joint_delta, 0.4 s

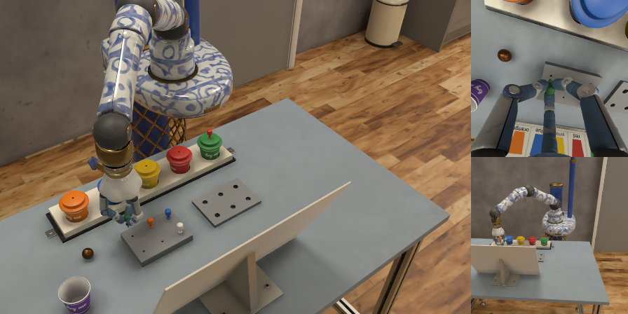R joints 44 54 5 62 -5 63 -114, 514 -396 85, 0 0 -100, 25 97 0, 9, tips 0 -11 146, 12 7 146, -12 7 146. Torso joints 582. Base. Camera 1257 -663 949, -59 46 -66, 59 81 4

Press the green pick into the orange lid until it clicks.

R550433468530530538486491t500511495i486492492m513493493 B500500500
